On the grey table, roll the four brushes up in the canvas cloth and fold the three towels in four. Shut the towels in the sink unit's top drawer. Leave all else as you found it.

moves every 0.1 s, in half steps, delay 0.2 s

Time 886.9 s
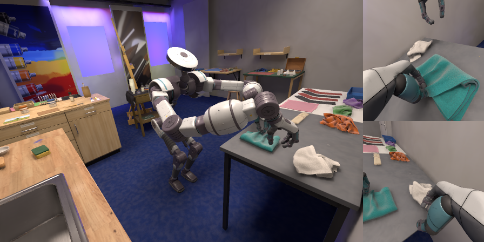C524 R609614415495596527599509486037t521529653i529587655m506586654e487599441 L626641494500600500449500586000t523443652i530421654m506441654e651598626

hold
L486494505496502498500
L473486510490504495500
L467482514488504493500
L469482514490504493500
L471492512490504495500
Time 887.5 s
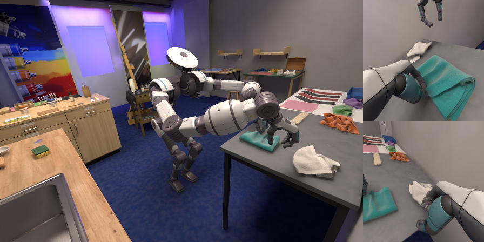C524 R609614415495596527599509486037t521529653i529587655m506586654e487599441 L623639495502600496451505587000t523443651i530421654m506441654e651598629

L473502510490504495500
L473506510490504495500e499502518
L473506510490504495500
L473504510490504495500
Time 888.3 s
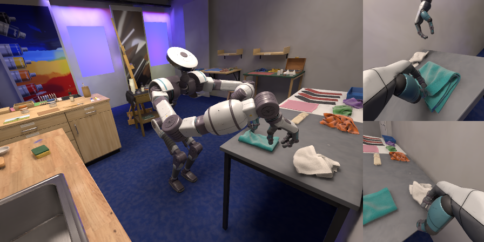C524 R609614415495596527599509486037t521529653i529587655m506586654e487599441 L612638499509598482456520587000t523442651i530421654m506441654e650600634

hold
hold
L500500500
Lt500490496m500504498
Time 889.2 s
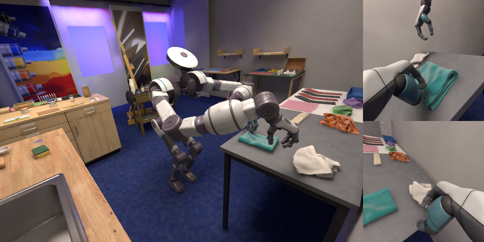C524 R609614415495596527599509486037t521529653i529587655m506586654e487599441 L611642500511597477456526586002t522449652i530421653m506432654e650603637

Lt500506500
Lt500501500
Li500501500
hold
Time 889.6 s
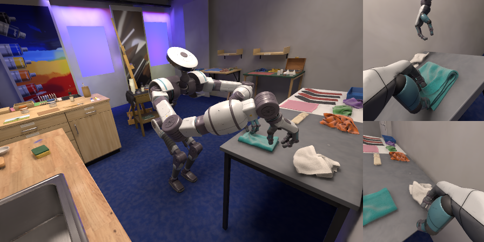C524 R609614415495596527599509486037t521529653i529587655m506586654e487599441 L611642500511597477456525586031t522468653i530416655m506417654e650603637

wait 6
L498486502504500502500t500504500i500496500m500496500
L498470502508498505500t500507500i500493500m500492500
L498462502510496505500t500510500i500490500m500490500
L498466498512494505500t500511500i500490500m500489500
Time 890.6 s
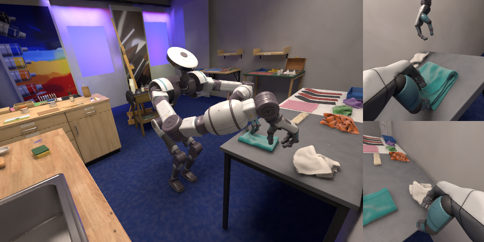C524 R609614415495596527599509486037t521529653i529587655m506586654e487599441 L611640500510597479456524587035t521470653i530414655m506414654e650602636

L507476486510492505500t500511500i500489500m500489500e505482462
L516490475510490505500t500511500i500489500m500489500e505486458
L522498468510488507500t500511500i500489500m500489500e503492454
L523498466508488507500t500511500i500490500m500489500e501496454
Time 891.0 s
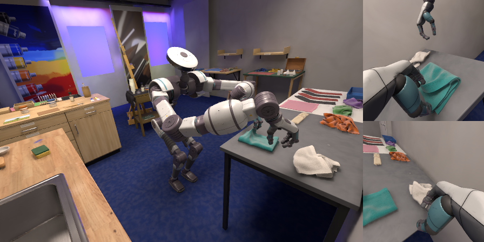C524 R609614415495596527599509486037t521529653i529587655m506586654e487599441 L612634498507599487450515585066t521485653i530398655m506398654e651598629

L523496466508488505500t500511500i500490500m500490500e501496456
L520498467508488505500t500511500i500490500m500490500
L521498465508488505500t500511500i500489500m500490500
L523498466508490505500m500492500
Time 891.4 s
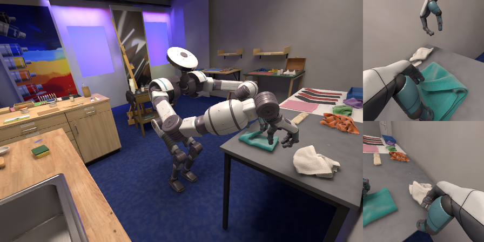C524 R609614415495596527599509486037t521529653i529587655m506586654e487599441 L616633492504600493443508582091t521497653i530386655m506386654e651597622

L523498466508490505500m500496500
L520498469508490505500
L513498481504492502500
hold
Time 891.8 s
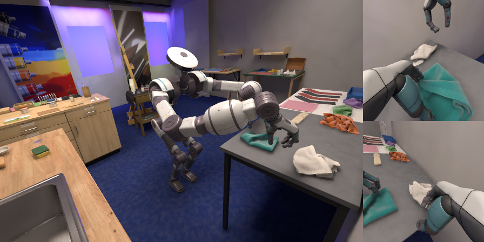C524 R609614415495596527599509486037t521529653i529587655m506586654e487599441 L621633485500600499437501577109t521507653i530377655m506377655e651597612

hold
hold
hold
hold
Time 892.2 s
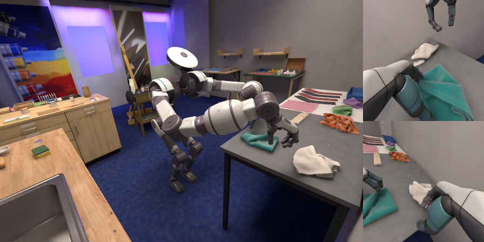C524 R609614415495596527599509486037t521529653i529587655m506586654e487599441 L622633484500600500435500576109t521507653i530377655m506377655e651597609

hold
L495500508t500498500i500501500m500502500
L491500515t500495500i500505500m500505500
L489498519t500492500i500508500m500508500e503492514
L489498519t500490500i500509500m500510500
L489498517t500490500i500509500m500510500
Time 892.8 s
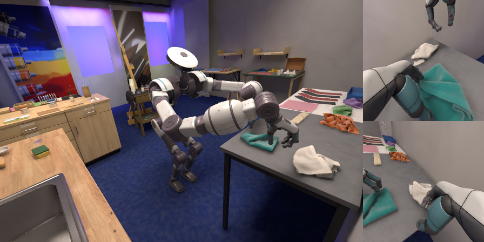C524 R609614415495596527599509486037t521529653i529587655m506586654e487599441 L620633486500600500435500576101t521503653i530381655m506381654e651596611

L489500517t500489500i500510500m500511500
L489498517t500489500i500511500m500511500
L489500519t500490500i500511500m500511500
L489502519t500491500i500510500m500510500
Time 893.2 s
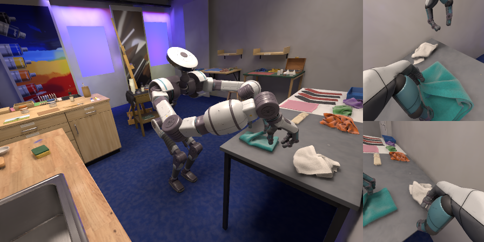C524 R609614415495596527599509486037t521529653i529587655m506586654e487599441 L618633489500600500435500576075t521490653i530394655m506395655e651596613

L489504517t500491500i500505500m500505500
L489506515t500498500i500505500m500505500
L487506517t500498500i500504500
L487506517m500501500
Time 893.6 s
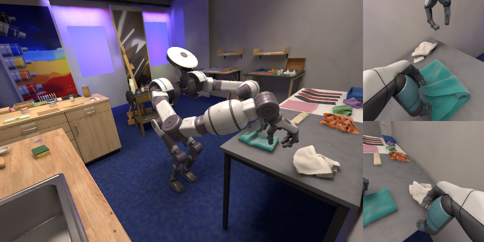C524 R609614415495596527599509486037t521529653i529587655m506586654e487599441 L616633493500600499435500576054t521479653i530404655m506405655e651596615

L489504517t501490498i499507498m500503499
L489506517t500498500i500501500m500501500
L489506515m500499500e501496510
L487506515i500497501m500499501
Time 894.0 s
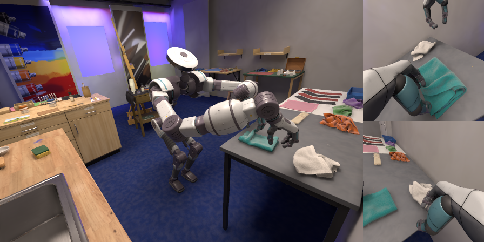C524 R609614415495596527599509486037t521529653i529587655m506586654e487599441 L613634497500600500435500576042t522473653i530411654m506409654e651597618

L487504517i500499500m500499500
L487506517
L489506517
L491510513
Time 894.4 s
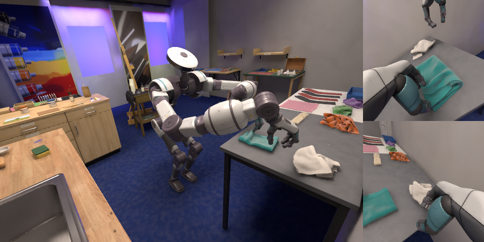C524 R609614415495596527599509486037t521529653i529587655m506586654e487599441 L611635500500600500435500576047t521476653i530409655m506408655e651597620

L495516508
L496520506
L498518506
L498510504
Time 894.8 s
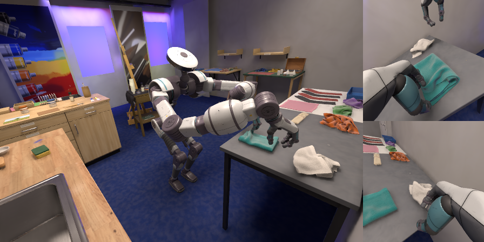C524 R609614415495596527599509486037t521529653i529587655m506586654e487599441 L609637502500600500435500576047t521476653i530408655m506408654e651598622

hold
hold
hold
Lm500488501
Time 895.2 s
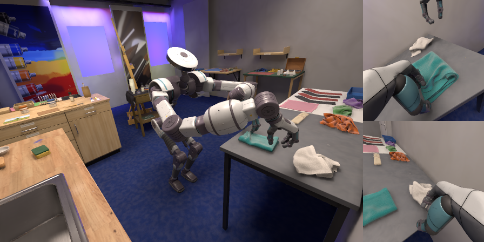C524 R609614415495596527599509486037t521529653i529587655m506586654e487599441 L608640503500600500435500576047t521476653i530409655m506408654e651599622

Lm500485503
Lm501485502
Lm500484501
Lm500484500
Lm500484499
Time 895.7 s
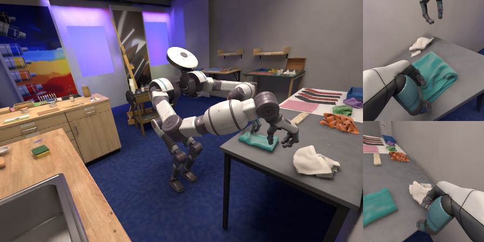C524 R609614415495596527599509486037t521529653i529587655m506586654e487599441 L608640503500600500435500576055t521476653i530409655m506391657e651599622

Lm500484498
Lm500484497
Lm500487497
hold
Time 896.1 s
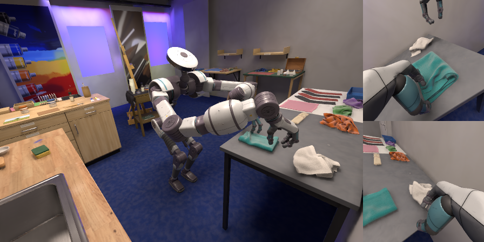C524 R609614415495596527599509486037t521529653i529587655m506586654e487599441 L608640503500600500435500576065t521476653i530409655m506372656e651599622

hold
L500488502
L500478502
L498472502
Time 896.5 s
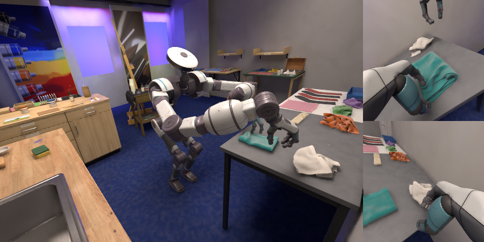C524 R609614415495596527599509486037t521529653i529587655m506586654e487599441 L608640503500600500435500576072t521476653i530409655m506360653e651599622

L498474502e502482496
hold
L500494500
hold
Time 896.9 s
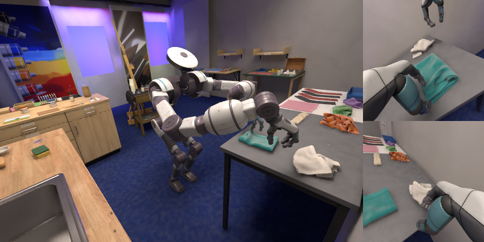C524 R609614415495596527599509486037t521529653i529587655m506586654e487599441 L608634504500600500435500576072t521476653i530409655m506360653e652596622

hold
L488518505489500489500
L477532512479500480500
L475532514483500485500
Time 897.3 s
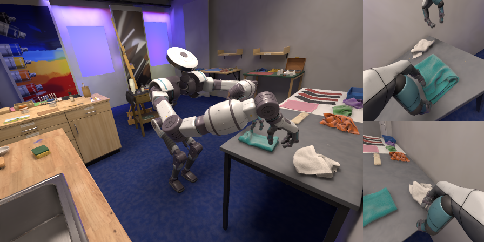C524 R609614415495596527599509486037t521529653i529587655m506586654e487599441 L608634503500600499435501576072t521476653i530409655m506359653e652596622

L485524511
L493522508
L495520508
L493516508
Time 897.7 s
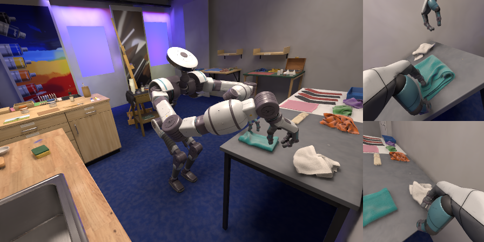C524 R609613415495596527599509486037t521529653i529587655m506586654e487599441 L604640506509599490435514575072t521476653i530408655m506359653e651601624

L493512510
L493508510
L493506512
L491506511e501498508
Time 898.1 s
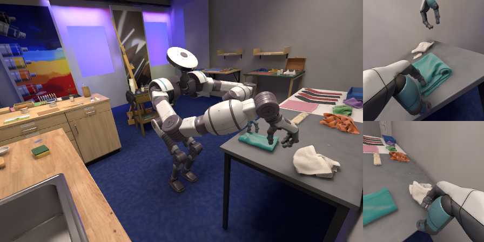C524 R609614415495596527599509486037t521529653i529587655m506586654e487599441 L603643507509599490435514575072t521476653i530408655m506359653e650603626

L491504511e502494506
L491500511
L491498511
L493484510
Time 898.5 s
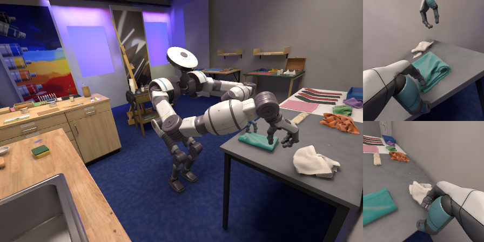C524 R609614415495596527599509486037t521529653i529587655m506586654e487599441 L601644510509599489435514575072t521476653i530407655m506359653e650603627

L498466506
L500456504
L500460504
L500474504
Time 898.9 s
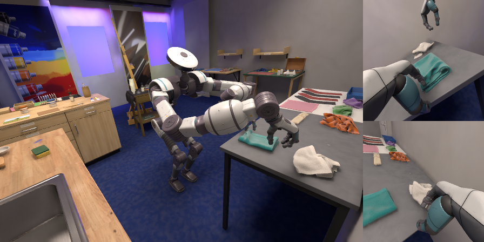C524 R609614415495596527599509486037t521529653i529587655m506586654e487599441 L601638511509599490435514575072t521476653i530408655m506359653e651601627

hold
L500500500
hold
L500498496t500513500i500486500m500535501
L509492485502500502500t500517500i500483500m500532501e503490492
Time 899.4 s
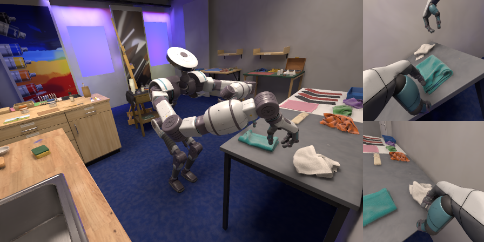C524 R609614415495596527599509486037t521529653i529587655m506586654e487599441 L600635512509599490435514575072t521476653i530408655m506359653e651599627

L518488469504500504500t500518500i500483500m500518500e503484482
L525484462506500504500t500514500i500488500m500497500
L525484460506500504500t500510500i500491500m500493500
L525484462506500506500m500495500
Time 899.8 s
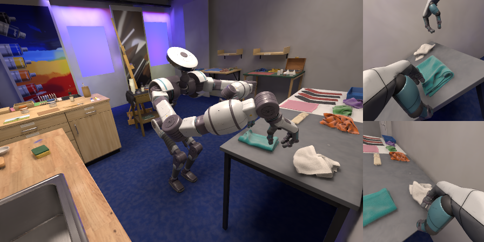C524 R609613415495596527599509486037t521529653i529587655m506586654e487599441 L602634509508599491435512575081t521492654i530392655m506390654e651597625

L525484462506500506500
L529492458
L533500454502500502500e500496476
L535506454502500502500
